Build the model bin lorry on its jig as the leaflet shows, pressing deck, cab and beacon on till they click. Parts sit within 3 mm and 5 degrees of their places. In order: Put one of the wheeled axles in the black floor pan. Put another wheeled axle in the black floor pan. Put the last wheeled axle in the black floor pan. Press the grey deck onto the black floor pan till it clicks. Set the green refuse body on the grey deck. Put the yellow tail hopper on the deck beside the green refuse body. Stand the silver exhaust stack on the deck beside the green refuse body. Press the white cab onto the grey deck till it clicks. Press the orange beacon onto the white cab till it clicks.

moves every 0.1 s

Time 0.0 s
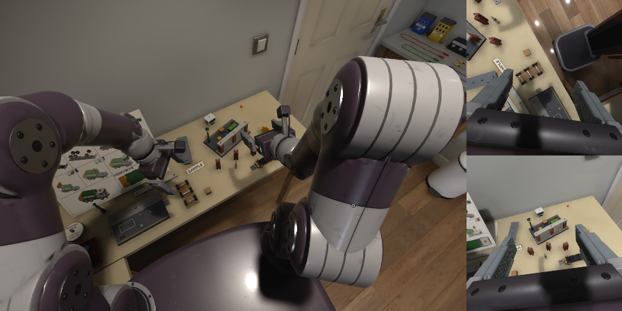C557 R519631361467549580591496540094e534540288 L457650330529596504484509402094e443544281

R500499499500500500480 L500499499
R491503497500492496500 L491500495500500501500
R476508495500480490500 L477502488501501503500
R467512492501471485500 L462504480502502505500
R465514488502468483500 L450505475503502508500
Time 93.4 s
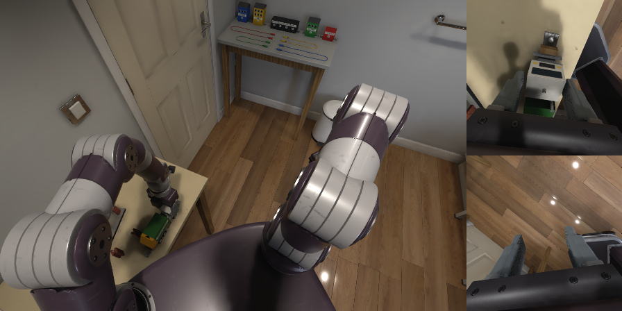C557 R580686353516596525539517409064e554569313 L436708326493599486592500460062e442589306

L499484498
L498469499501501500500
L493456503501505500500
L483452506501510500500
L464466514501518500500
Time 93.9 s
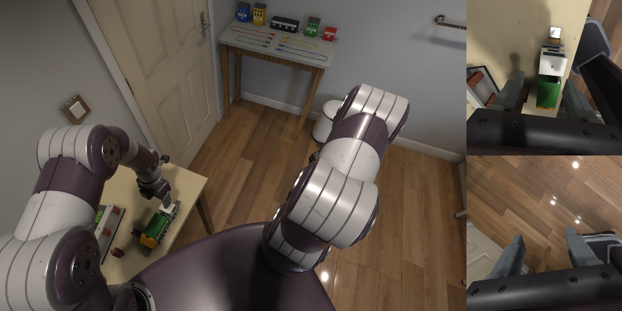C557 R579686353516596525539517409064e554569313 L431690328492599489587501450062e440575300

L447486522502526500500
L440499526502533500500
L439504526502536501471
L441505525502537503500
L444504523502537504500
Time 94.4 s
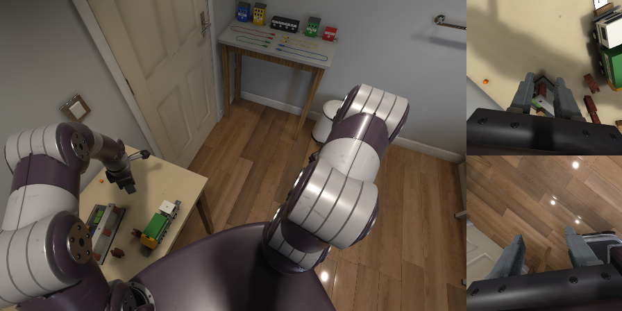C557 R580686352516596525539517409064e554569312 L404690340487599497548503412033e425578301

L445504523502537505500
L444504523501537505500
L443505524500537506500
L441505525500537507500
L439506526500535508500
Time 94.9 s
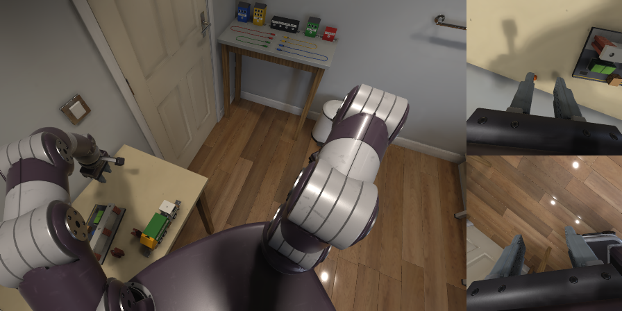C557 R580686353516596525539517409064e554569312 L372692354480597509476504403033e411588304

L440509525500531508500
L452520519500524506500
L467531513500517505500
L483533506501510504500
L494528501501504502500
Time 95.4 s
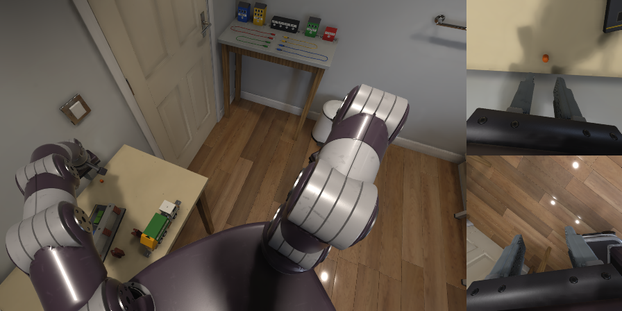C557 R580686352516596525539517409064e555569312 L354704362476596515446500416033e401610306

L499516500
hold
hold
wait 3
L501499499
hold
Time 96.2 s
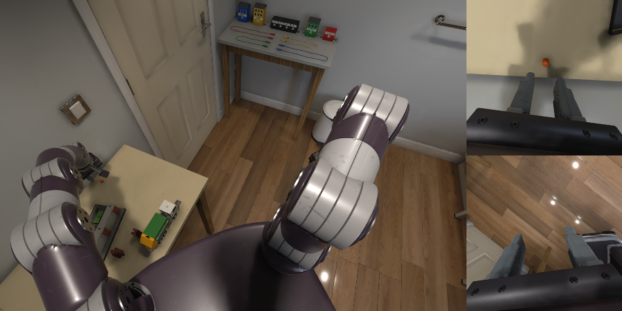C557 R580686352516596525539517409064e554569312 L353708362476596516446500416033e401614306

hold
hold
L500509499
L500519499
L500525499
L500525499
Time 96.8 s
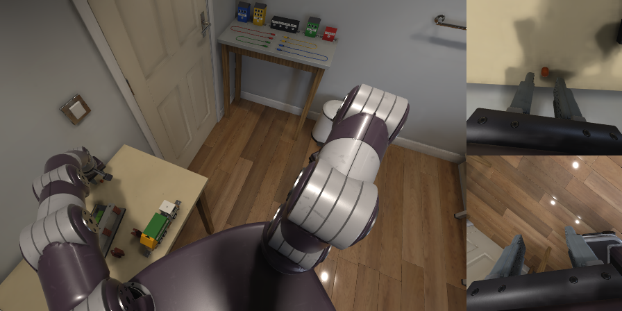C557 R580686352516596525539517409064e554569312 L353716362476596516446500416033e401621306

L500520499
L500514499
L500507499
hold
hold
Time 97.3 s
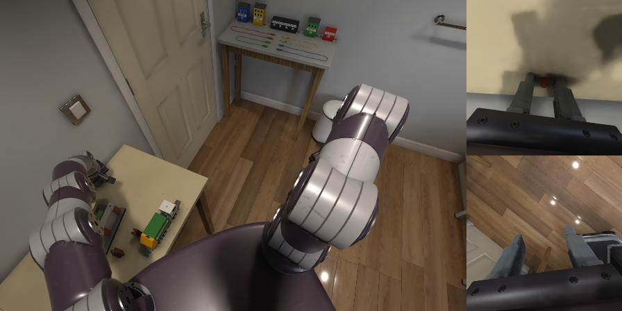C557 R580686353516596525539517409064e554569313 L353721362475596516446500416033e401628306

hold
L500501498500500500467
hold
hold
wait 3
L500486499
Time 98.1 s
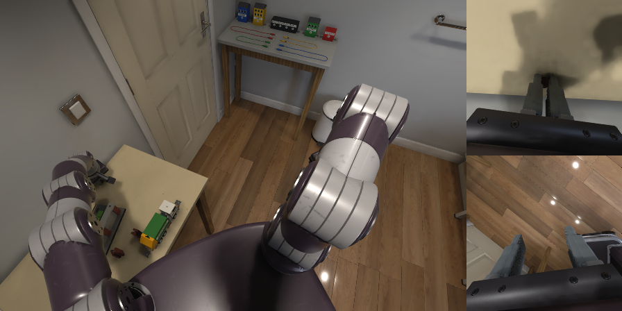C557 R580686353516596525539517409064e554569313 L353721362475596516446500416012e401628306

L500469499
L502451500
L509444497
L525448494
L542459491
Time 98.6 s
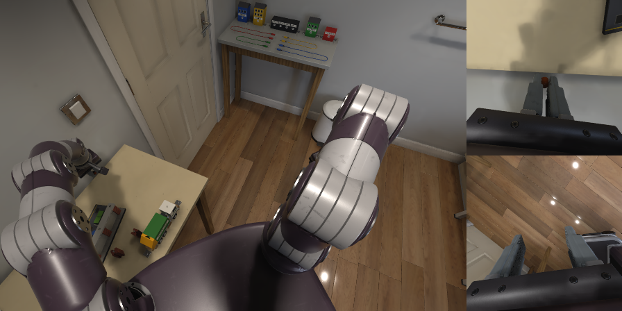C557 R580686352516596525539517409064e555569312 L356702362475595517446500416012e403603306

L556476488
L563490487
L566497487
L566499486500501499500
L565499486
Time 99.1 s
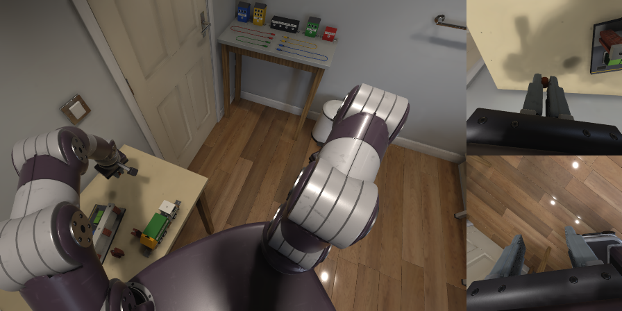C557 R580686352516596525539517409064e554569313 L390693356475595517445500416012e421586304

L565499484
L563499478
L560500471
L554500462
L547500454500501499500
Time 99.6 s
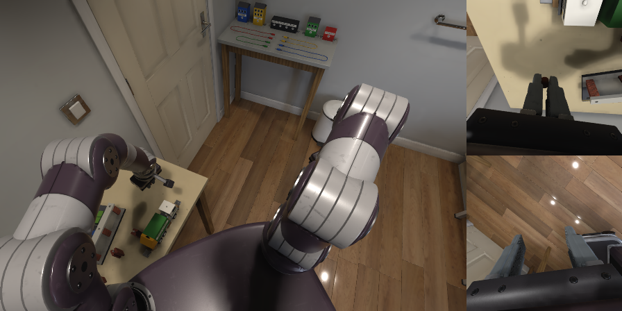C557 R580686352516596525539517409064e554569313 L419693346475595517445501416012e440580296

L539502454
L531506458
L520513470
L511518483e507511497
L504513493500500500500e504508503
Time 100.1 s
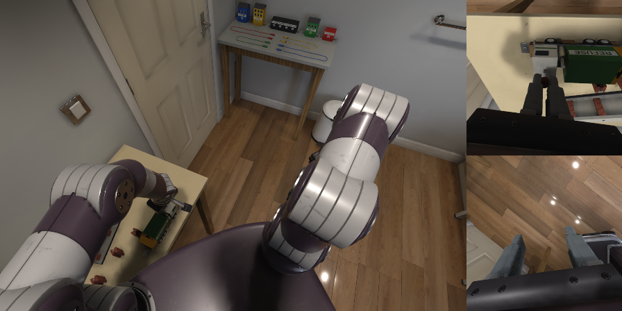C557 R579686353516596525539517409064e554569313 L436697327476595518444501417012e448581286

L501504497e502503501
Le500499500
hold
hold
L498501502
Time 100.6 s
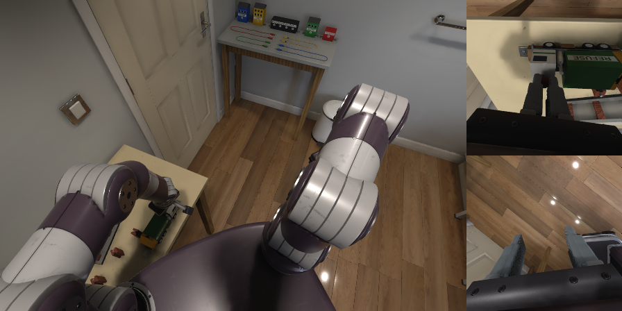C557 R580686353516596525539517409064e554569313 L436699326475595518444501417012e448582286

L498503504499500500500
L498503502
L499503500
L499503499
L500504499
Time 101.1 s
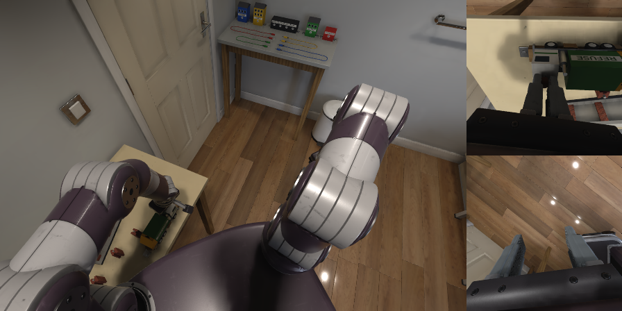C557 R580686353516596525539517409064e554569313 L436701327475595517444500417012e448584288

L500504499
L499505499
L499505499
L499506499
L499508499
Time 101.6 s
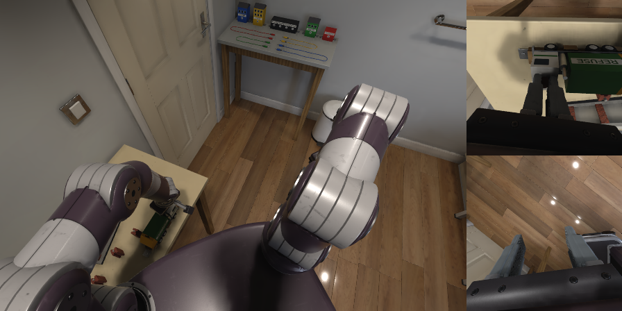C557 R579686353516596525539517409064e554569313 L436703328475595517444500417012e448585288

L499510499
L499511499500500499500
L499513499
hold
hold
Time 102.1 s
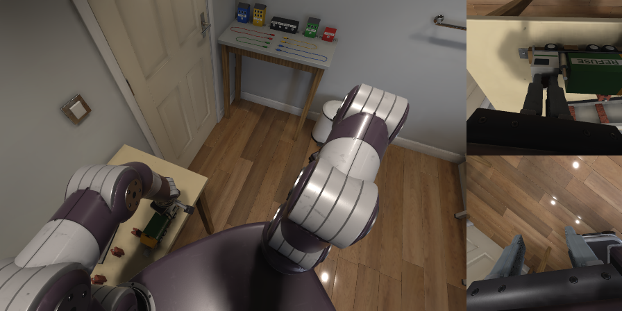C556 R579686353516596525539517409064e554569314 L436703328474595518444501417012e448586289

L498508499
L498503499
L499500499
L499498499
L499497499
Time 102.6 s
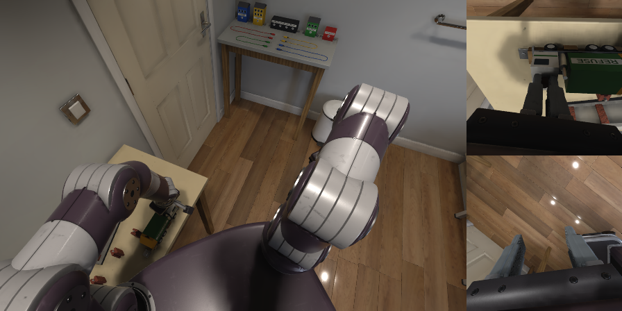C557 R580686352516596525539517409064e554568313 L436702327476595517444501417012e448585287

hold
hold
hold
L500500500e501500503
L500501500500500500513e501501504
Le500501502
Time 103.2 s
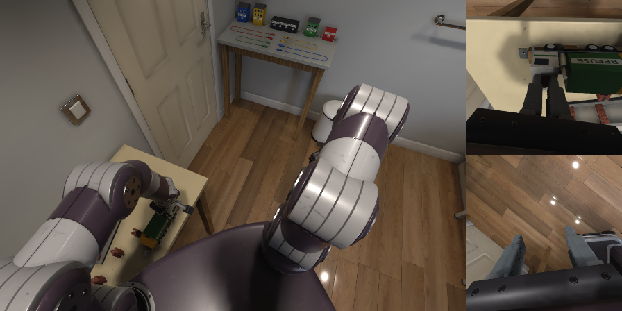C557 R580686353516596525539517409064e554569313 L436703327476595517444501417024e448585289

L499500499
hold
L499498498
L499486499
L500473499
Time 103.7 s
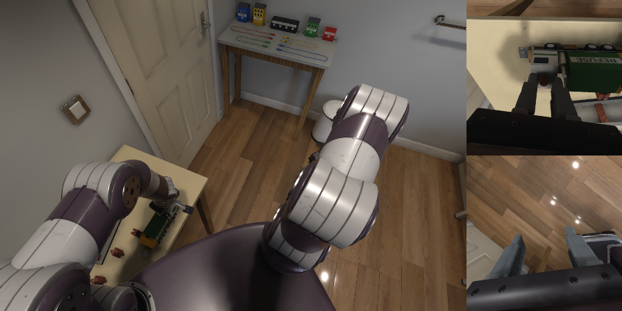C557 R580686353516596525539517409064e554569313 L436700327476595517444501417025e448583288

L503460501502502495500
L506452503505504490500
L507451504506505488500
L508456505506505488500
L508464505505504490500
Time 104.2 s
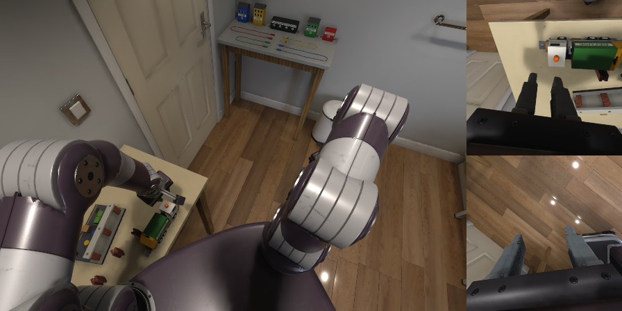C557 R580686353516596525539517409064e554569313 L439679329490596525440514421025e444560283

L506474504503502493500
L503486501
hold
hold
L499499498
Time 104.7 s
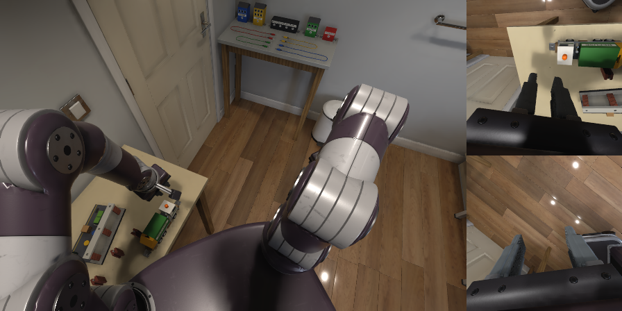C557 R580686353516596525539517409064e554569313 L441670330498596529440522423025e443552285

hold
hold
hold
hold
hold
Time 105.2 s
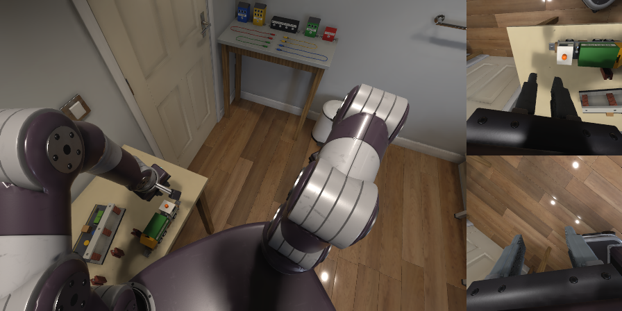C557 R580686353516596525539517409064e554569313 L441670330498596529440522423025e443552285

L499500499
hold
hold
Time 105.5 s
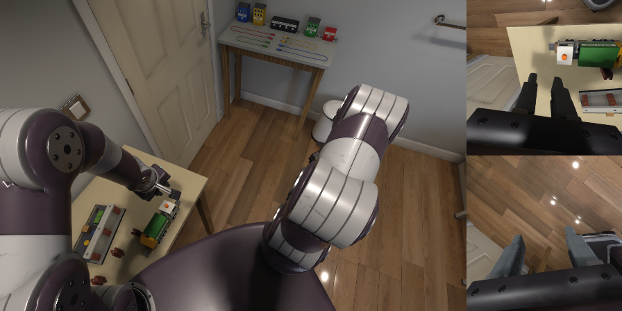C557 R580686353516596525539517409064e554569313 L441670330498596529440522423025e443552285

hold
hold
hold
hold
hold
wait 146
done
